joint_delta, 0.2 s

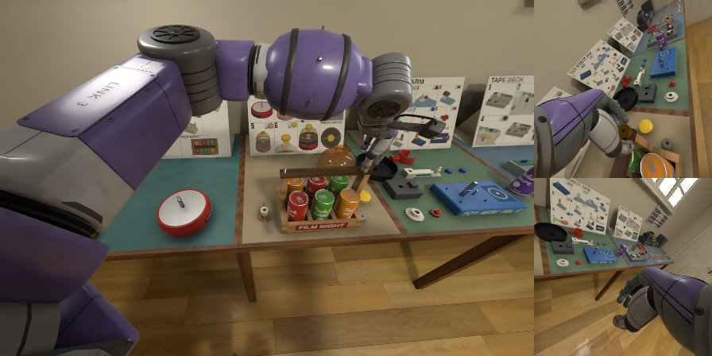R joints 152 97 -97 129 -106 88 -131, 408 -400 269, 0 0 -100, 94 -34 0, 22, tips 15 28 125, 23 65 125, 6 65 125, -10 40 66. L joints 131 22 -99 91 68 -64 62, 603 -16 198, 0 0 -100, -97 26 0, 33, tips 15 -23 124, 24 -71 126, 6 -71 125, -10 -40 65. Torso joints 378. Base. Head 29 44. Camera 174 40 481, 63 35 -69, 49 -87 0

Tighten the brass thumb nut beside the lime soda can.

R500501500500500500500500t500500500i500501501m500500500r500500500 L507427493465464344752501t500501500i500499500m500500500r500500501 B500500500
